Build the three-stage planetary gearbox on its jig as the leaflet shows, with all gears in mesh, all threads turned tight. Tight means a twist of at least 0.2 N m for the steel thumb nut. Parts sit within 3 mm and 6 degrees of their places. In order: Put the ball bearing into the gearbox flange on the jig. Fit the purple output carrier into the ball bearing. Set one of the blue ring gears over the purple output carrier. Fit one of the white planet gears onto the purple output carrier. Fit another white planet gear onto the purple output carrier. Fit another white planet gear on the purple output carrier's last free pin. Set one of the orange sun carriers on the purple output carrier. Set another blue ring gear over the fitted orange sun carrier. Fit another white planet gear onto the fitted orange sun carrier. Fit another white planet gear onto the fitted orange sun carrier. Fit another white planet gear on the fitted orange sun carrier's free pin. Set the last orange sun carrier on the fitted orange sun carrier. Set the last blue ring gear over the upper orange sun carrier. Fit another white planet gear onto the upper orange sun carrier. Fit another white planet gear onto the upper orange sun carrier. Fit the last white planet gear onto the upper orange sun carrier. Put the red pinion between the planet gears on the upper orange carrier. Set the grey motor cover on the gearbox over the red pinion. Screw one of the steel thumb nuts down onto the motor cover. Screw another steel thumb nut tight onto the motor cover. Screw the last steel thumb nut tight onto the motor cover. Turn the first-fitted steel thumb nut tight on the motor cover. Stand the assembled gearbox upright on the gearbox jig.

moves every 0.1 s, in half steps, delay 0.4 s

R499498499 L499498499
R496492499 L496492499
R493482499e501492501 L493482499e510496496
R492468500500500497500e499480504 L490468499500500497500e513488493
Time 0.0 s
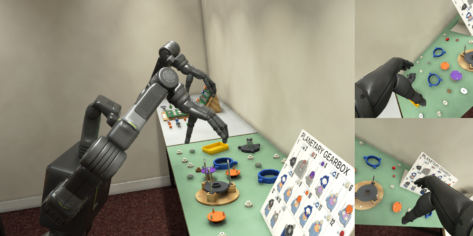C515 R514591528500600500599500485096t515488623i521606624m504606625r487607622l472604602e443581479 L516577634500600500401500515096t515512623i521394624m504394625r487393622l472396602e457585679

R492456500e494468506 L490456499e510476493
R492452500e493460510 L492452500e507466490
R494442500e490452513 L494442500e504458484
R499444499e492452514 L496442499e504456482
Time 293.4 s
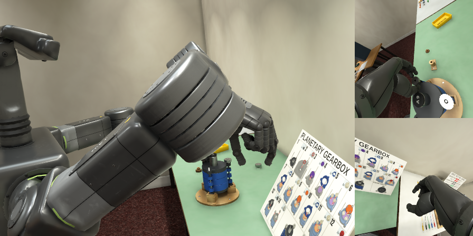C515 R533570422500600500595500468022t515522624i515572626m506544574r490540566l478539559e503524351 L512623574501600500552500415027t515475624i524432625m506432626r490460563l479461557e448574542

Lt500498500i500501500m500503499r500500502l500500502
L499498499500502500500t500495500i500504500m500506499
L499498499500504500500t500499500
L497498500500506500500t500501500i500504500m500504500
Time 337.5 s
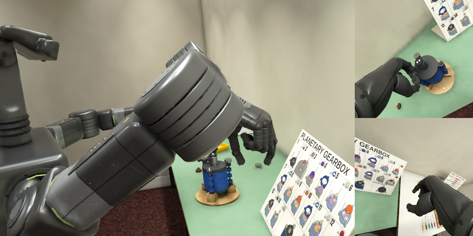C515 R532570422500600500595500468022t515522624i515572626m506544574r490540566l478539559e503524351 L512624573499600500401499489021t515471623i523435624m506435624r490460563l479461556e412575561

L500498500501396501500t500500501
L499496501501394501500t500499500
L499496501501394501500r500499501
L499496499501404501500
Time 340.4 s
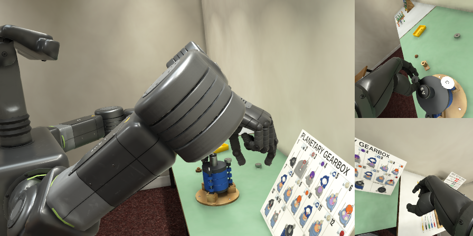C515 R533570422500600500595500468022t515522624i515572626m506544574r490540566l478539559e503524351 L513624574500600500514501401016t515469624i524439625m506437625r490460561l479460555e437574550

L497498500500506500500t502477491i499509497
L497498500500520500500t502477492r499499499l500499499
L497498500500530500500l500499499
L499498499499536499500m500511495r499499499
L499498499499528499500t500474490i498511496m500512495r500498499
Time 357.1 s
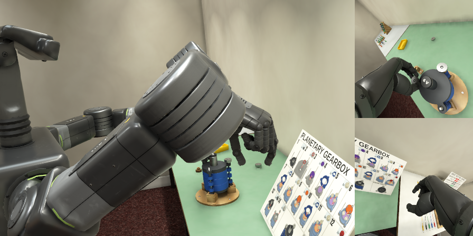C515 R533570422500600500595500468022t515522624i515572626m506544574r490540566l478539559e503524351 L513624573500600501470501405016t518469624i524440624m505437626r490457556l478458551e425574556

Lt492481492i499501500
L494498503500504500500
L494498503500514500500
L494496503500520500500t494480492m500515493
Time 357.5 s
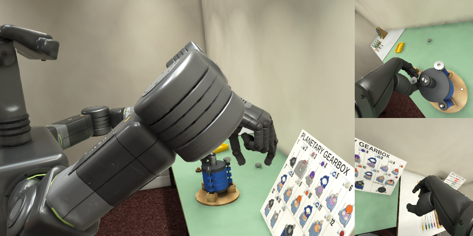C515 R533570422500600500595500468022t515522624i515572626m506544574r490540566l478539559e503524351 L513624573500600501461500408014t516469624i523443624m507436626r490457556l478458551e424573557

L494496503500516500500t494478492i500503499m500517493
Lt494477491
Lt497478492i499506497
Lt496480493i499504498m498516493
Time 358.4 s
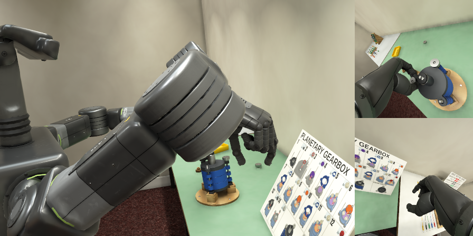C515 R533570422500600500595500468022t515522624i515572626m506544574r490540566l478539559e503524351 L513624573500600500451501413010t513466624i522448621m508435626r490457556l478458551e421573558

Lt499501499i500496500m500498499
Lt498502500i500495501m500497500
Lt499507500i501487502m499495500r500501502l500501501
Lt499507500i501485502r500502506l501502505
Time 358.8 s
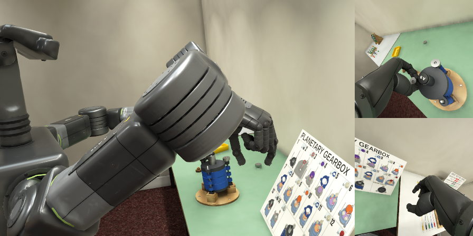C515 R533570422500600500595500468022t515522624i515572626m506544574r490540566l478539559e503524351 L513624573500600500451501413014t515469624i523447622m508434627r490457556l478458551e421573558

Lt500507500i501486501m499498499r500501505l500502504
Lt501503500i500495501r500501503l501502506
Lt501500501i500501501m499501500r500502504
Ll501501504
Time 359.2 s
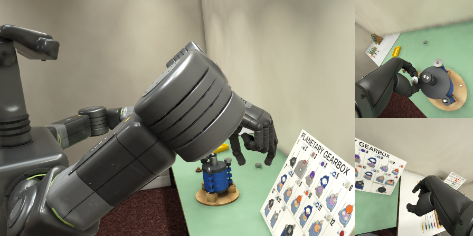C515 R533570422500600500595500468022t515522624i515572626m506544574r490540566l478539559e503524351 L513623574500600501451501413027t514474624i523436624m508429626r490458557l478458551e421573558

Lr500501503
Lt500499500r500500502
hold
L499498499r500499501
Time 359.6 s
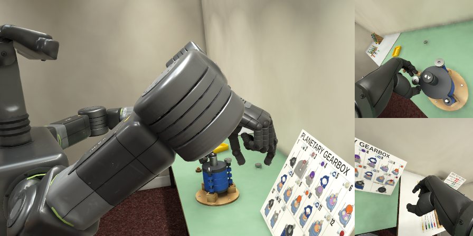C515 R532570422500600500595500468022t515522624i515572626m506544574r490540566l478539559e503524351 L513624574500600500451500413036t515479624i524427625m507429625r490459562l479461557e421573558

hold
hold
hold
L499496499
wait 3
L499496499
L499488499
L497476497
L494460497500502500500
L487446496500506500500
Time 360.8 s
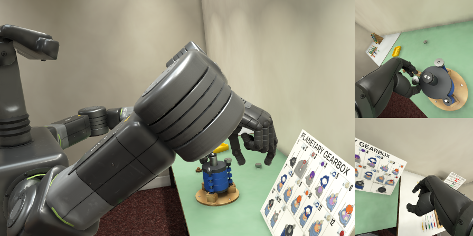C515 R532570422500600500595500468022t515522624i515572626m506544574r490540566l478539559e503524351 L513624574500600500451500413033t515477625i524429626m506429626r490460566l479461559e421573558

L473440496500510500500
L462444494500510500500
L465458494500508500500
L474472495500506500500
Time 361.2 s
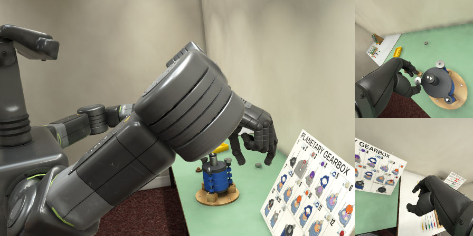C515 R532570422500600500595500468022t515522624i515572626m506544574r490540566l478539559e503524351 L512620574500600500451500413033t515477625i524429626m506429626r490460566l479461559e421572558

L487486496
hold
L499498499
hold
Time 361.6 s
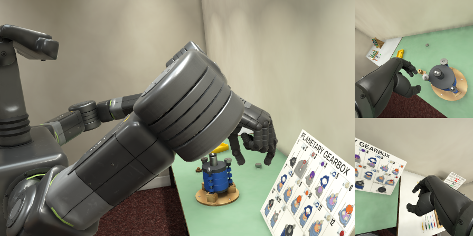C515 R532570422500600500595500468022t515522624i515572626m506544574r490540566l478539559e503524351 L506609573500600500445501416033t515477625i524429626m506429626r490460566l479461559e414569560

hold
B500501499
B499504497
B499509493
B499515489
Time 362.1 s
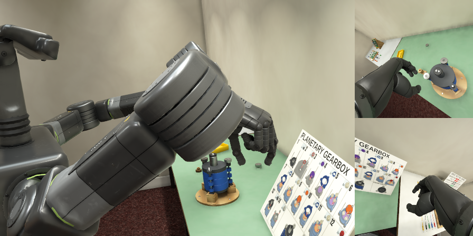C515 R533570422500600500595500468022t515522624i515572626m506544574r490540566l478539559e503524351 L505608572500600500444500417033t515477625i524429626m506429626r490460566l479461559e412568561

B498520486
B498524483
B498529479
B497533475
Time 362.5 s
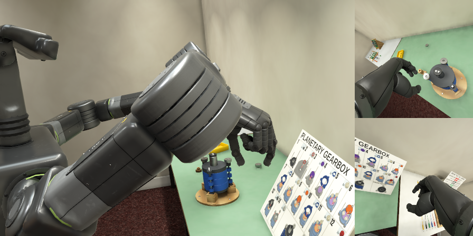C515 R532570421500600500594500467022t515522624i515572626m506544574r490540566l478539559e501524351 L506608573500600501443500418033t515477625i524429626m506429626r490460566l479461559e413568562

B496537473
B497541470
B497545467
B496549464
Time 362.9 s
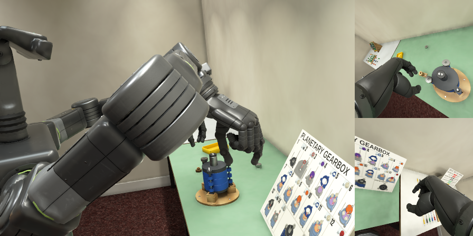C515 R526570424500600500592500462022t515522624i515572626m506544574r490540566l478539559e492524356 L508608577500600501439500421033t515477625i524429626m506429626r490460566l479461559e414568571

B496552462
B496555459
B496557458
B496560456
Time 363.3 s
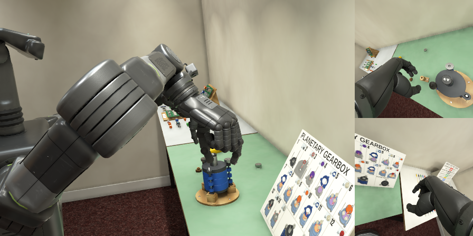C515 R516570429500600500588500453022t515522624i515572626m506544574r490540566l478539559e476524364 L512608583500600501432500426033t515477625i524429626m506429626r490460566l479461559e418568586

B496561455
B496563453
B496565452
B496567451
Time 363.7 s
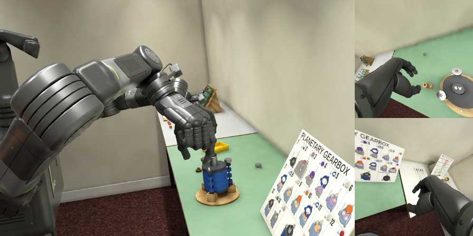C515 R503570438500600500582500443022t515522624i515572626m506544574r490540566l478539559e455524378 L518608591500600500424500435033t515477625i524429626m506429626r490460566l479461559e426568605

B496567451
B496568450
B496567451
B495566451
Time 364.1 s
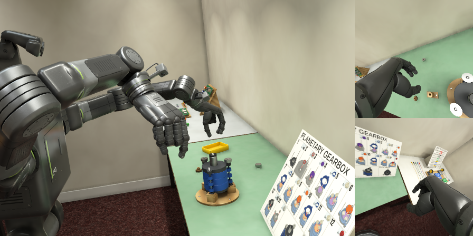C515 R490570449500600500573500432022t515522624i515572626m506544574r490540566l478539559e434524397 L527608598500600500415500447033t515477625i524429626m506429626r490460566l479461559e438568626

B495566451
B496565452
B496563454
B496560456
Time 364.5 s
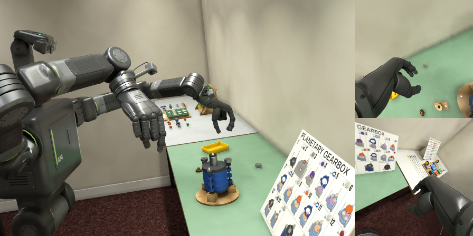C515 R478570464500600500562500421022t515522624i515572626m506544574r490540566l478539559e415524420 L537608606500600500408500460033t515477625i524429626m506429626r490460566l479461559e453568646

B496559457
B496557458
B496553461
B497549464
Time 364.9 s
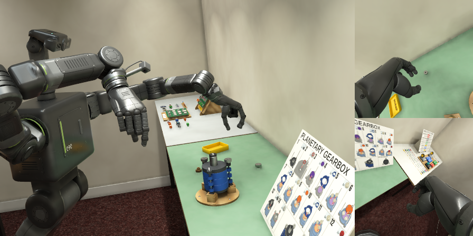C515 R469570480500600500550500413022t515522624i515572626m506544574r490540566l478539559e400524445 L548608611500600500403500474033t515477625i524429626m506429626r490460566l479461559e471568663

B497546466
B497543468
B497539471
B497535474
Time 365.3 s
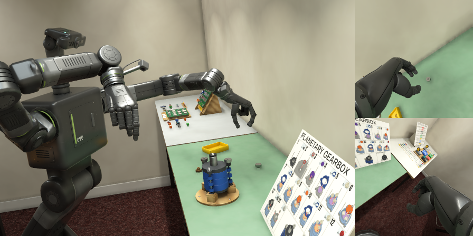C515 R463570494500600500538500408022t515522624i515572626m506544574r490540566l478539559e390524469 L558608614500600500401500487033t515477625i524429626m506429626r490460566l479461559e488568676

B497530478
B497525481
B498522484
B498517488
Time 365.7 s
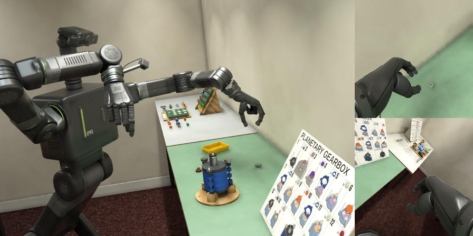C515 R460570505500600500529500404022t515522624i515572626m506544574r490540566l478539559e385524487 L566608615500600500400500497033t515477625i524429626m506429626r490460566l479461559e503568683

B499512492
B499506495
hold
hold
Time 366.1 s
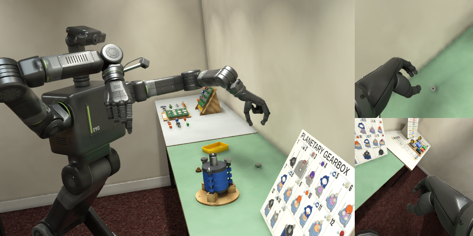C515 R458570512500600500523500403022t515522624i515572626m506544574r490540566l478539559e382524499 L571608616500600500400500503033t515477625i524429626m506429626r490460566l479461559e512568688

hold
hold
hold
L497514503t500503500i500497500m500497500
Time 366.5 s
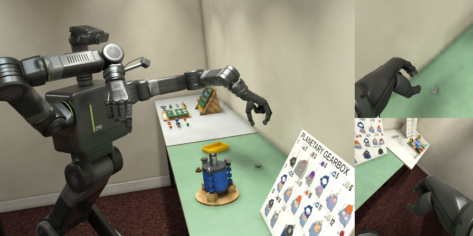C515 R458570514500600500521500402022t515522624i515572626m506544574r490540566l478539559e381524502 L572608616500600500400500505033t515477625i524429626m506429626r490460566l479461559e514568689

L494532503500502500500t500504500i500495500m500496500
L493556504500504500500i500496500
L493572504500506500500
L492592506500508500500
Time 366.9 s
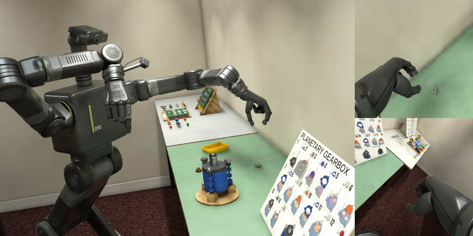C515 R457570514500600500521500402022t515522624i515572626m506544574r490540566l478539559e381524502 L572608616500600500400500505033t515477625i524429626m506429626r490460566l479461559e514568689

L492602506499510499500
L490602507499510499500e493532513
L492594506500508500500
L493576504500506500500
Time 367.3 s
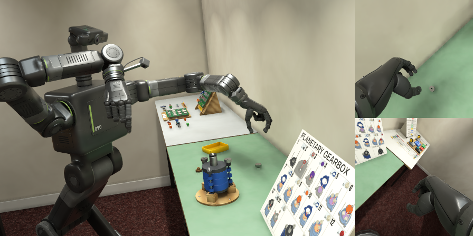C515 R457570514500600500521500402022t515522624i515572626m506544574r490540566l478539559e381524502 L572618616500600500400500507041t515481625i524425626m506425626r490460566l479461559e514572691

L494556503
L497532503
L496516502
hold
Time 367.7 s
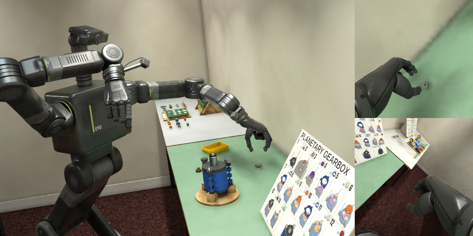C515 R457570514500600500521500402022t515522624i515572626m506544574r490540566l478539559e381524502 L570639618500600500401500513041t515481625i524425626m506425626r490460566l479461559e513579693

L497500500
hold
hold
hold
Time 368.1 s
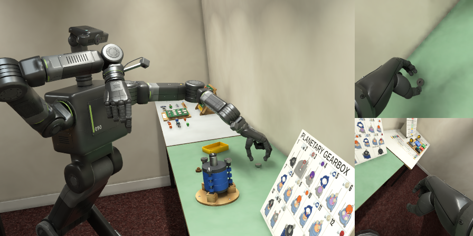C515 R457570514500600500521500402022t515522624i515572626m506544574r490540566l478539559e381524502 L570648618500600500401500515041t515481625i524425626m506425626r490460566l479461559e512583692

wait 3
L497510500t500493500i500506500m500506500
L497524500
L497528500i500506500m500506500
L499520501t500495500i500506500m500506500
L497512500t500495500i500506500m500506500
L497506500t500501500i500506500m500506500
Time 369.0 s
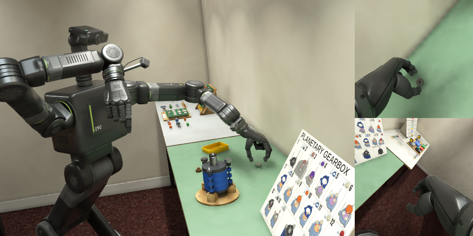C515 R457570514500600500521500402022t515522624i515572626m506544574r490540566l478539559e381524502 L570649618500600500401500515039t515480625i524426626m506426626r490460566l479461559e512583692

Lt500502500i500507500m500506500
Lt501496499i500502499m500501499
Lt501489498i499502499m500501499r500500499l500499499
Lt501484496i499502498m500502498r500500497l500500497
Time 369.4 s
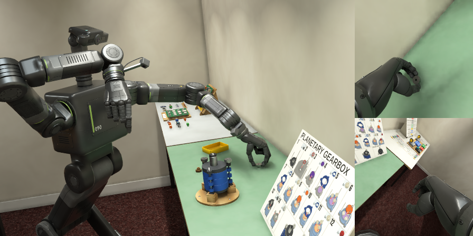C515 R457570514500600500521500402022t515522624i515572626m506544574r490540566l478539559e381524502 L570654618500600500401500515023t515472625i524434626m506435626r490460566l479461559e512585692

Li499505498m500504498l501500497
Lt501488497i499507498m500506498r500500497l501500497
L500494500i499508498r500500497l501499497
L500488500
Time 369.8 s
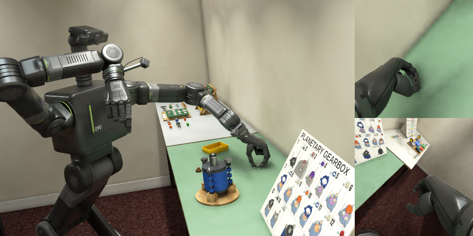C515 R457570514500600500521500402022t515522624i515572626m506544574r490540566l478539559e381524502 L570654618500600500401500515020t515473625i524437626m506437625r490460566l479461559e512586691

L497482500r500500497l500500498
L497480500r500500497l500500498
L497486500
L499492501
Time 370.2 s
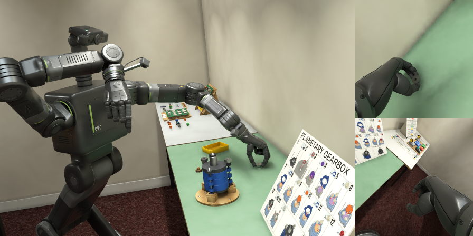C515 R457570514500600500521500402022t515522624i515572626m506544574r490540566l478539559e381524502 L570654618500600500401500515019t515470624i524436625m506437625r490460562l479461556e512586691

Lr499499498l500499499
hold
hold
L496480496r500498499l500499499
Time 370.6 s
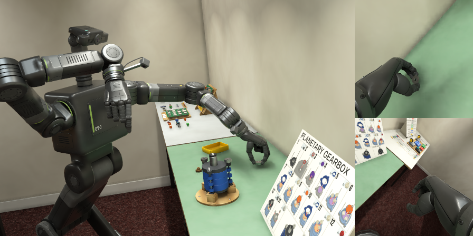C515 R457570514500600500521500402022t515522624i515572626m506544574r490540566l478539559e381524502 L570651618500600500401500515019t515471624i524437625m506437625r491460558l479460553e512585692

L488464489e503480500
L474450469
L457444450
L442440430500498500500
L433436419
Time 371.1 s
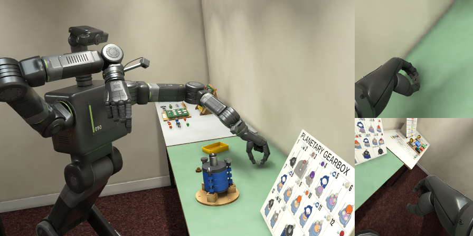C515 R457570514500600500521500402022t515522624i515572626m506544574r490540566l478539559e381524502 L569650618500600500401500515019t515471624i524437625m506437625r490459557l478459552e512584692

L430436417500496500500e519480437
L429438418e517480430
L430438417501496501500e515478423
L429438415e512476415
